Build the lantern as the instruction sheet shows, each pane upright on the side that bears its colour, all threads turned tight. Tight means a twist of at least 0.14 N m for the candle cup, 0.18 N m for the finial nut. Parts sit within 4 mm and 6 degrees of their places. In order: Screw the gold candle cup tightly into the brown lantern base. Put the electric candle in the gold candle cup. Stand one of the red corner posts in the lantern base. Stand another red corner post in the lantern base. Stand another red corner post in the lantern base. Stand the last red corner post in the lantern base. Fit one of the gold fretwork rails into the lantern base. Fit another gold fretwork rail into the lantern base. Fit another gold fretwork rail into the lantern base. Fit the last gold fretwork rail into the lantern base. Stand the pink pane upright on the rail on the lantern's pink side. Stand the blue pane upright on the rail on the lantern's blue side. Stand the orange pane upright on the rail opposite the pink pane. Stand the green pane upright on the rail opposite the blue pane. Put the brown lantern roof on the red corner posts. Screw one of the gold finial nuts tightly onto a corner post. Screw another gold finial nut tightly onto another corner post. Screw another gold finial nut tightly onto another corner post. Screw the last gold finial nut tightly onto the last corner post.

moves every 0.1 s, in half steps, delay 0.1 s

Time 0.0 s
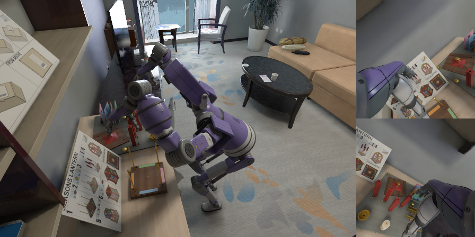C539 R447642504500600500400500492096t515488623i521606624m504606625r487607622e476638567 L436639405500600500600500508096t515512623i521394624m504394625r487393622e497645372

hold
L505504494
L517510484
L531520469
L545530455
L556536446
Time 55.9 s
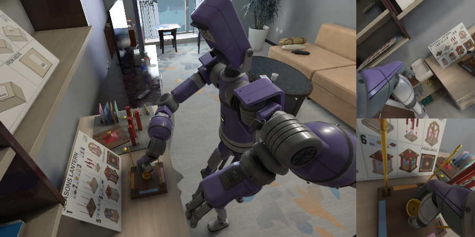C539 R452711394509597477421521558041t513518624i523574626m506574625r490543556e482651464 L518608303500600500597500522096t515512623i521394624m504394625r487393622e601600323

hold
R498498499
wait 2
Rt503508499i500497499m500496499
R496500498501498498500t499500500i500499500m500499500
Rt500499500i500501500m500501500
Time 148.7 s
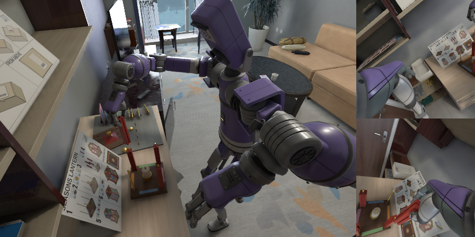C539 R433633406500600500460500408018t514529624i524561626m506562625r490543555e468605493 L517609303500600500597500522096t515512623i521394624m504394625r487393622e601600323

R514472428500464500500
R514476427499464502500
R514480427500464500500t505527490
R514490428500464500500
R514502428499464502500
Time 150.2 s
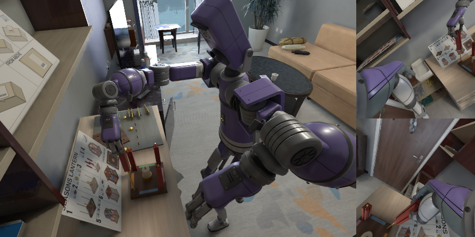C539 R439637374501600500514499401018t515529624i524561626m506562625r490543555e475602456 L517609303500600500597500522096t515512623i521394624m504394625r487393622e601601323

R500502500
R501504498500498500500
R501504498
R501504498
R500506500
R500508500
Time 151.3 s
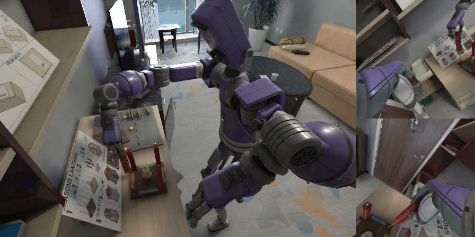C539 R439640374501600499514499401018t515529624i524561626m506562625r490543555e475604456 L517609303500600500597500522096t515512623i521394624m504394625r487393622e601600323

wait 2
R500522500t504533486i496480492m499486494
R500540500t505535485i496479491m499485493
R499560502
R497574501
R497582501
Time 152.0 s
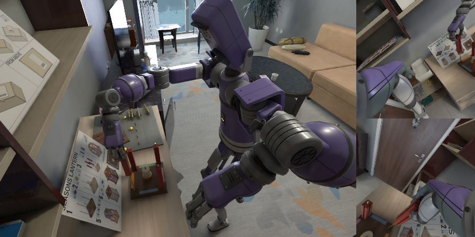C539 R439649374501600499515499401017t515529624i524561626m506562625r490543555e474609457 L518609303500600500597500522096t515512623i521394624m504394625r487393622e601600323

R497580501e496538507
R499582502e499538506
R499582502e501540503
R500580500e505542498
R500582500e506542496
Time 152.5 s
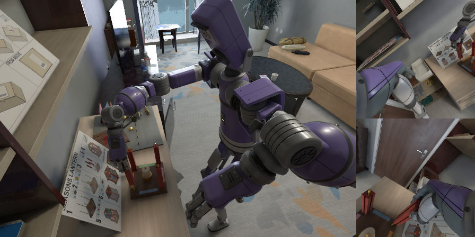C539 R439667374501600499514499401017t515529624i524561626m506562625r490543555e474618457 L517609303500600500597500522096t515512623i521394624m504394625r487393622e601601323

R500580500500498500500
R499574502
R500560500
R500548500
R500536500
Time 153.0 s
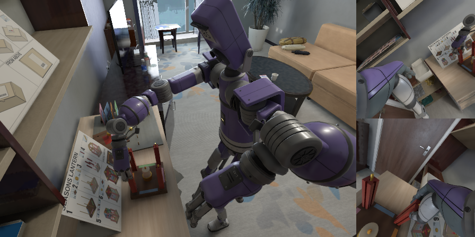C539 R439682374501600499515499401017t515529624i524561626m506562625r490543555e476626455 L517609303500600500597500522096t515512623i521394624m504394625r487393622e601601323

R500530500
R500522500
hold
hold
hold
R500510500t503519494i498489496m500493497
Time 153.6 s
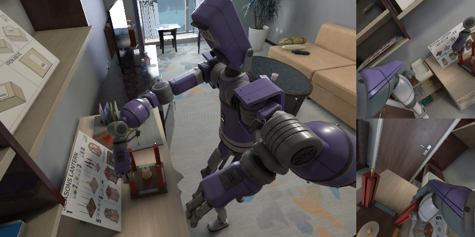C539 R439684374501600499515499401017t515529624i524561625m506562625r490543555e476627455 L518609303500600500597500522096t515512623i521394624m504394625r487393622e601601323

R500506500t500501500i500500501m500499500
R500504500t500499500i500501500m500501500
R499502502t500499500i500502500m500502500
Rt500499499i500502499m500502499
R500496500t500498500i500503500m500503500
R500488500t500493499i500510499m500509500r500498504
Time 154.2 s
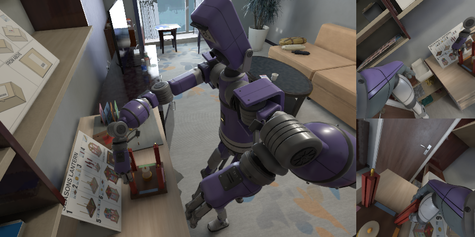C539 R439684374501600499515499401023t514526624i524564626m507564624r490543555e476627455 L517609303500600500597500522096t515512623i521394624m504394625r487393622e601601323

R502476501t500494500i499510500m500509501r500497506
R502464501r500497507
R500456500m500502500r500499506
R498462499r500500505
R500474500t501500500
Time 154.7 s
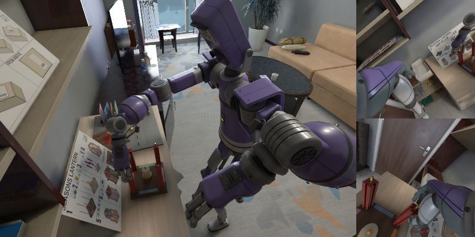C539 R439676374501600499515499401039t514520624i524574625m507573625r490540563e474623457 L517608303500600500597500522096t515512623i521394624m504394625r487393622e601601323

R500486500
hold
hold
hold
R500486500
R500472500502498501500
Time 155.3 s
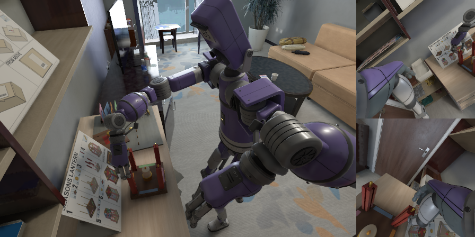C539 R439673374501600499515499401039t515520624i523574625m507573625r490540566e474622457 L517609303500600500597500522096t515512623i521394624m504394625r487393622e601601323

R499468502501496503500e497476501
R502478501
R499488502
hold
R500500500
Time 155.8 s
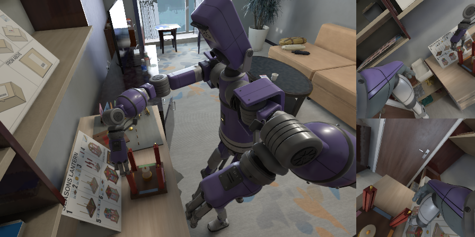C539 R439667374500600500517500401039t515520624i523574625m507573625r490540566e474618458 L517609303500600500597500522096t515512623i521394624m504394625r487393622e601601323

hold
hold
R501516498
R501530498500498500500
R501540498
R500542500
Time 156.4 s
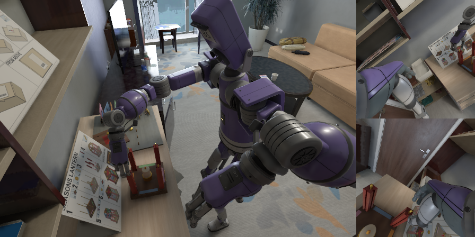C539 R439671374500600500518500402039t515520624i523574625m507573625r490540566e474621457 L517609303500600500597500522096t515512623i521394624m504394625r487393622e601601323

R500544500
R500542500
R500538500
R500532500
R500518500
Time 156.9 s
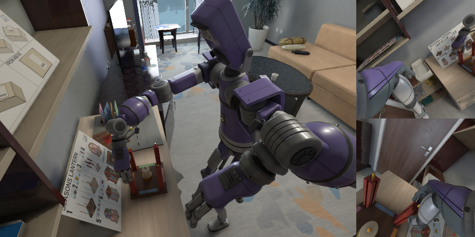C539 R439682374500600500518500402039t515520624i523574625m507573625r490540566e476626455 L517609303500600500597500522096t515512623i521394624m504394625r487393622e601601323

hold
hold
Rt500502501i500497500m500498501
Rt500504501i500495500m500496501
Rt500504500i500495500m500495500
Rt500506500i500495500m500494500
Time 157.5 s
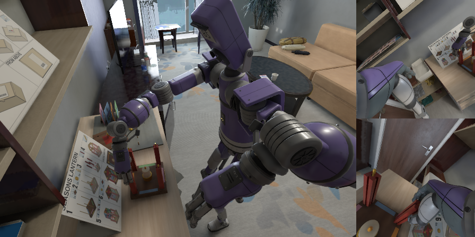C539 R439683374500600500518500402032t515523625i523569625m507570626r490540566e476627455 L517609303500600500597500522096t515512623i521394624m504394625r487393622e601601323

Rt500505500i500495500m500494500
Rt500504500i500495500m500495500
Rt500505500i500495500m500494500
Rt500500499i500495500m500494500
Ri500494500m500499500
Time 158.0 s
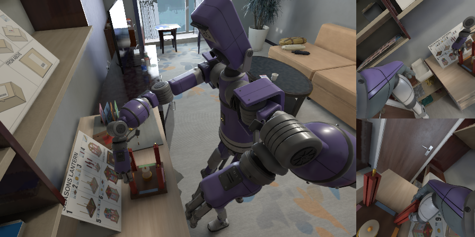C539 R439683374500600500518500402021t515527625i524563626m507563626r490540566e476627455 L517609303500600500597500522096t515512623i521394624m504394625r487393622e601601323

Rt500508498i500497499m499496498
Rt502519495i499494497m499493496r500500498
Rt503528491i498490495m499488494r500500497
Rt503528490i498488495m499487494
Ri498487496r500500497
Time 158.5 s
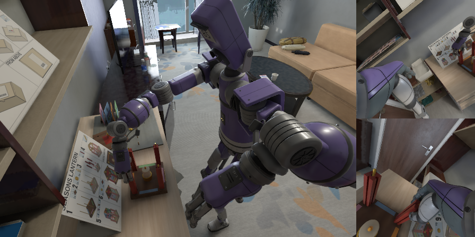C539 R439683374500600500518500402018t515529624i524562625m506562625r490540563e476627455 L517609303500600500597500522096t515512623i521394624m504394625r487393622e601601323

Rr500500497
Rm500487494
Rr500501497
hold
hold
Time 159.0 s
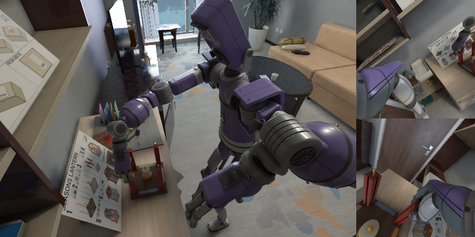C539 R439683374500600500518500402018t515529624i524562625m506562625r490541559e476627455 L517609303500600500597500522096t515512623i521394624m504394625r487393622e601601323

Ri498487495r500501498
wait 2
R501504498t504533486i497484493m499484492r500501498
R501508498t504535485i497483493m499483491
R500512500
R500514500
R500514500
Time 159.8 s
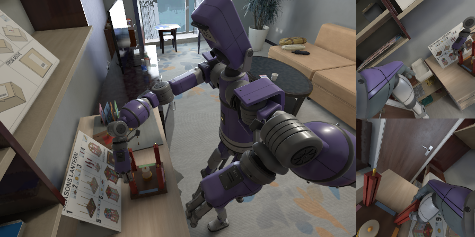C539 R439684374500600499518499402017t515529624i523561625m506561625r490543555e477627454 L518609303500600500597500522096t515512623i521394624m504394625r487393622e601600323

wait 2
R500510500t501519494i499491497m500492497
R500506500t500501500i500500501m500499500
R500504500t500499500i500501500m500501500
R500502500t500499500i500502500m500502500
Rt500499499i500502499m500502499
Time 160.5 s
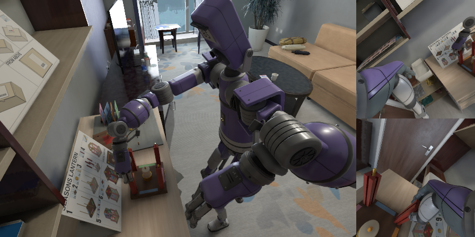C539 R439684374500600500518500402022t515526624i523563625m506563625r490543555e476627455 L517609303500600500597500522096t515512623i521394624m504394625r487393622e601601323

R500496500t500499500i500503500m500503500
R500488500t500493500i500509500m500509500r500499504
R500476500r500499505
R500464500t500495500i501506500m500507500r500499505
R500456500t500499500r500499506e493470505
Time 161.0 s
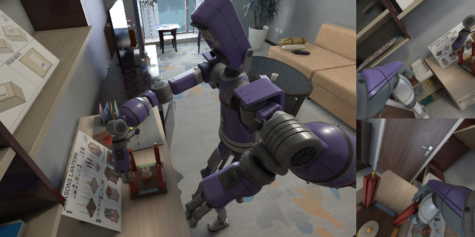C539 R439679374500600500518500402037t515520624i523572625m506572625r490542560e475625456 L517609303500600500597500522096t515512623i521394624m504394625r487393622e601601323

R500460500r500499505e494470504
R500472500r500499504e496480503
R502488501r500499502e497494501
Re498498499
Rr500500501
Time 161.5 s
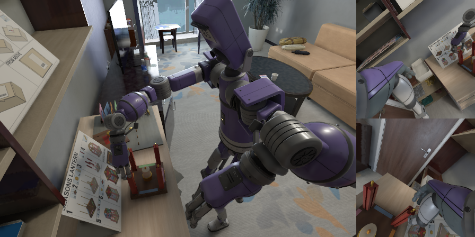C539 R439673374500600500518500402038t515520624i524573625m506573625r490540565e475621456 L517609303500600500597500522096t515512623i521394624m504394625r487393622e601600323

hold
R500500500
hold
R497498501t500503500i500498500m501498500
R499482502t500508500i500493500m501493500
R499464506500502500500t500512500i500489500m500489500
R493444528500508500500t500511500i500489500m500489500
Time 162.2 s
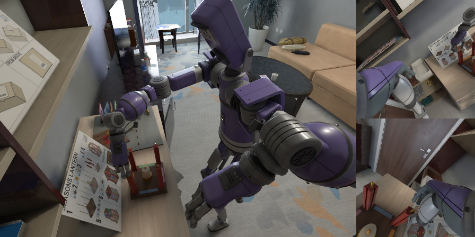C539 R439668375500600500517500401021t515529624i524565625m506565625r490540566e474619458 L517609302500600500597500522096t515512623i521394624m504394625r487393622e601600323

R487436552501514498500t500503499i500499500m500499500
R480444580500520500500t501515496i499493498m500494498r500500498
R477462600500526500500t500502500i500497500m500497500r500499500e475474617
R473482612501530498500t501507498i499495499m500495499r500500499e485480624
R473492612501530498500t502516493i498490497m499491496r500500498
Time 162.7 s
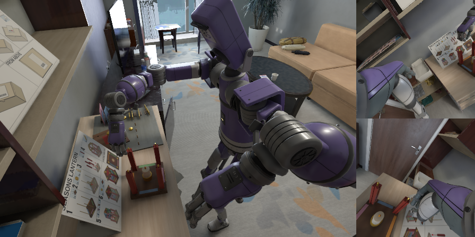C539 R434657395500600500497500400006t515538623i523558625m506559624r490540565e468612484 L517609303500600500597500522096t515512623i521394624m504394625r487393622e601600323

R474500610501530498500t500498501i500501501m500501501r500500501
R473498612500530500500t500505498i500497499m500497499r500500499
R473500612500530500500t499490504i501504501m500504503r500500502e520492599
R473500612500528500500e524490590
R472500614501530498500m500503502e528494586
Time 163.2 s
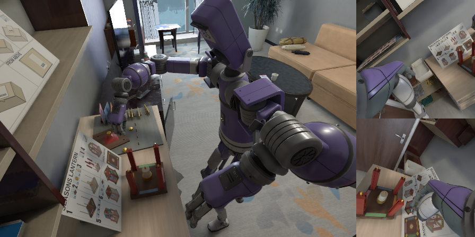C539 R427657425499600500471499404005t515538623i523558624m506558625r490540566e471610511 L517609303500600500597500522096t515512623i521394624m504394625r487393622e601601323

R472502614501530498500e533498581
R473502612500530500500e536498576
R475500608500530500500i500500501e537498568
R474500610500530500500e538498562
R474500610500528500500e536498554
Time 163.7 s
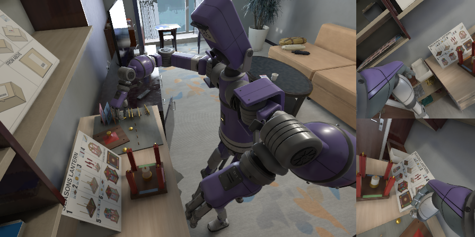C539 R420657454500600499445499416009t515535624i523559626m506559625r490540566e481610531 L517609303500600500597500522096t515512623i521394624m504394625r487393622e601600323

R471500611503530499500
R473502612503530499500
R473498612500530500500
R473500612500530500500
R472500609500530500500
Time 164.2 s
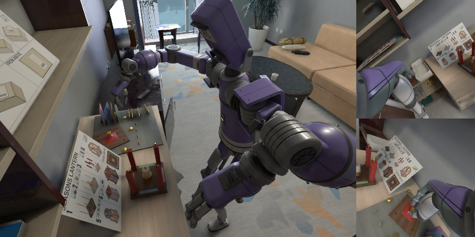C539 R412657484500600500425500434009t515535624i523559626m506559625r490540566e491611542 L517609303500600500597500522096t515512623i521394624m504394625r487393622e601600323

R473502612500530500500e529496528
R473502612502530501500
R473502612502530501500
R474510610500530500500
R474526605500528500500
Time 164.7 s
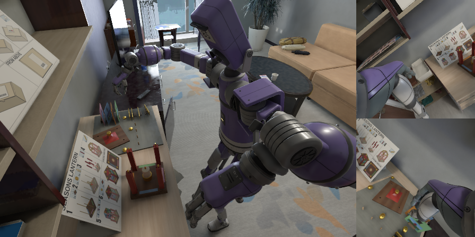C539 R405658513500600499410500457009t515535624i523559626m506559625r490540566e497611548 L517609303500600500597500522096t515512623i521394624m504394625r487393622e601601323

R477548596502526501500
R480572580502522501500
R486592554502514501500e492522494
R491606531500508500500e488526487
R496614513
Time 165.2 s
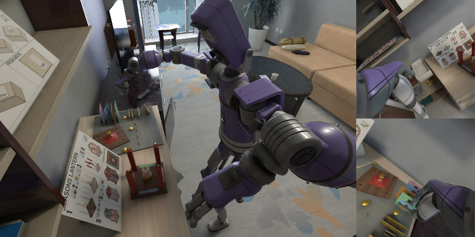C539 R401677531500600500404500473009t515535624i523559626m506559625r490540566e496616547 L517609303500600500597500522096t515512623i521394624m504394625r487393622e601601323

R498616504
R500610500
R500596500
R500574500502502501500
R500550500
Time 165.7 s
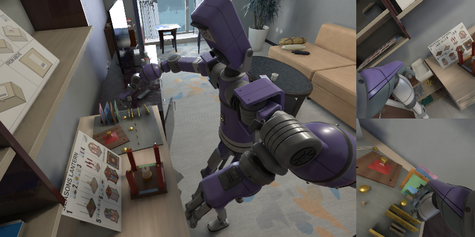C539 R401704532500600500404500473009t515535624i523559626m506559625r490540566e492628541 L517609303500600500597500522096t515512623i521394624m504394625r487393622e601600323

R500524500
hold
hold
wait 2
R500504496
R501508494
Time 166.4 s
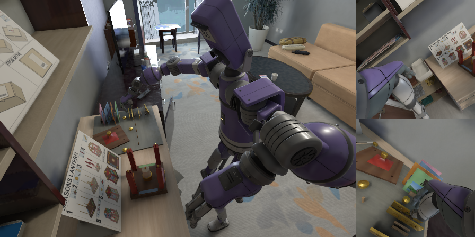C539 R401707532500600500403500474009t515535624i523559626m506559625r490540566e491630540 L517609303500600500597500522096t515512623i521394624m504394625r487393622e601600323

R502512492498498499500
R501510494
R500510496
R499510497
R500510500
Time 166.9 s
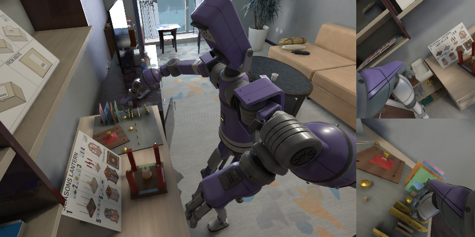C539 R401710530500600499404500473009t515535624i523559626m506559625r490540566e491632539 L517609303500600500597500522096t515512623i521394624m504394625r487393622e601600323

R500510500
R498510499
R496510498
R494510499
R494510499
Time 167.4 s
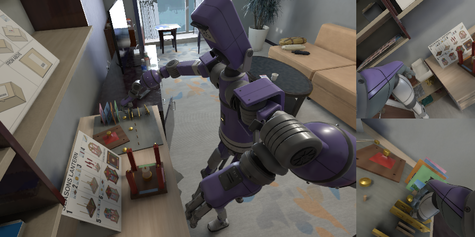C539 R400713530500600499404500473009t515535624i523559626m506559625r490540566e490634537 L517609303500600500597500522096t515512623i521394624m504394625r487393622e601600323

R496508500
R498506499
R498504499
hold
hold
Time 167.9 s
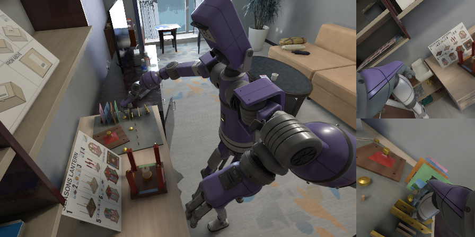C539 R400714530500600500404500473011t515533625i523559626m506559625r490540566e489635535 L517609303500600500597500522096t515512623i521394624m504394625r487393622e601600323

Rt500502500
hold
Rt500501500i498495498m499497500
Rt500505499
Rt500506499
Rt499506499i499497499m499497500
Rt499506499i499497499m499498500
Rt499507499
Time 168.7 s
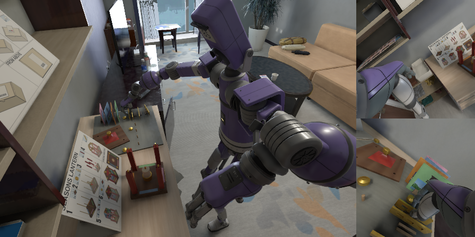C539 R400714530500600500404500473004t514535625i521553623m505555625r490540566e489635535 L517609303500600500597500522096t515512623i521394624m504394625r487393622e601600323

Rt499508499i500497500
Rt499509498i500497500
R498502499t499511497
Rt499511497i500495498
Rt499512496i500496498
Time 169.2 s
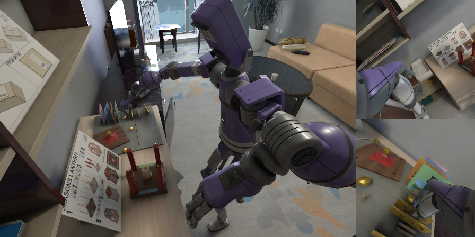C539 R400714530500600500404500473001t514536625i521551624m504554625r490540566e489635535 L518609303500600500597500522096t515512623i521394624m504394625r487393622e601600323

hold
Rt500513496
Ri499495498
R503500499
R508498502
R506494501
R502488501i500497499
R500480500t499512496i500496498
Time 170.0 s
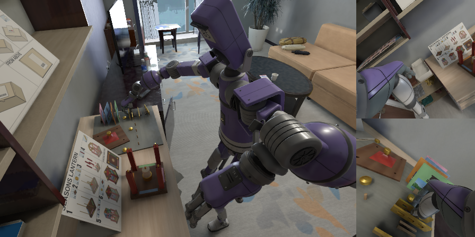C539 R401713530500600500404500473000t514538625i521553624m504555625r490540566e490633538 L517609303500600500597500522096t515512623i521394624m504394625r487393622e601600323

R500478500i500496498m499499499e502480510
R500478500
R502482501i500494498m500496498
R500488500m501495498
hold
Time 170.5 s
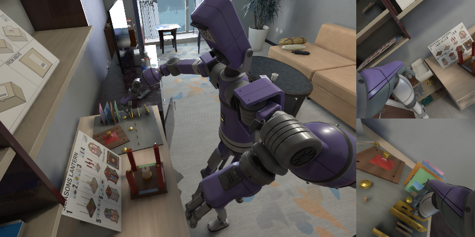C539 R401708530500600500404500473000t511545623i521552624m503555625r490540566e491630540 L517609303500600500597500522096t515512623i521394624m504394625r487393622e601601323

R500500500m501500500
hold
hold
Rm500499500
Rt503494502i501505502m501500500
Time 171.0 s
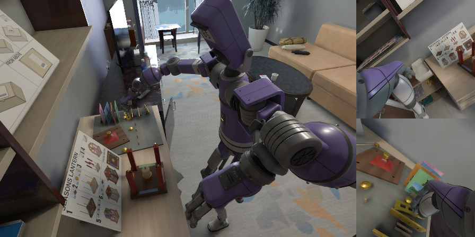C539 R401708530500600499404500473000t512545623i522552624m505555625r490540566e491630540 L517609303500600500597500522096t515512623i521394624m504394625r487393622e601601323

R508496502t503489502i502508502m501505500
R521490504
R524492505500502500500m501504500
R522500505
R513504502
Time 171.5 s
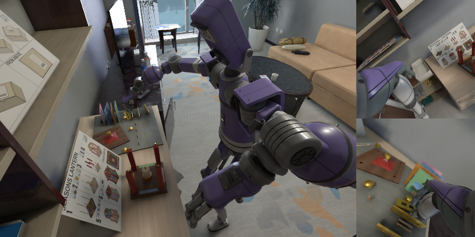C539 R405707531500600500403500474010t514534625i523559626m506560625r490540566e495627544 L517609303500600500597500522096t515512623i521394624m504394625r487393622e601601323

R506502501
hold
hold
hold
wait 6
R500508500502500501500
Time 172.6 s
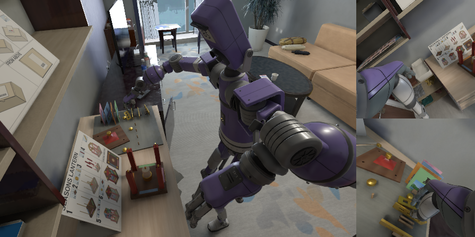C539 R406707531500600500403500474011t515534625i523559626m506560625r490540566e495627545 L517609303500600500597500522096t515512623i521394624m504394625r487393622e601601323

R503518499
R503526499
R500530500
R499526502
R500518500
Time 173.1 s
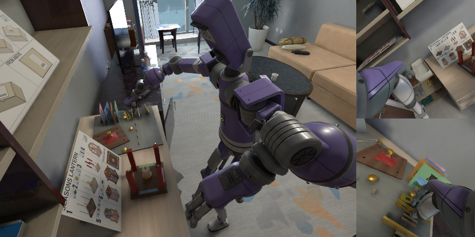C539 R406713531500600500403500474011t515534625i523559626m506560625r490540566e494630543 L517609303500600500597500522096t515512623i521394624m504394625r487393622e601601323

R500510500
hold
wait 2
Rt501506499i498495498m499497500
hold
Rt501506499
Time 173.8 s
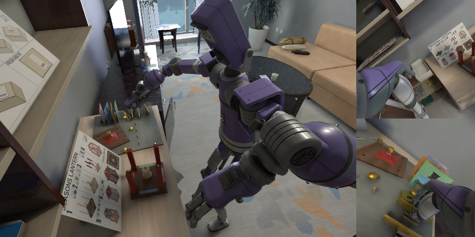C539 R406714531500600500403500474006t515537624i522557625m506559626r490540566e494631542 L517609303500600500597500522096t515512623i521394624m504394625r487393622e601601323

Ri499497500m499497500
Rt501505500m499497500
hold
Rt500506499i499495498m499496499
R500500500t500507497
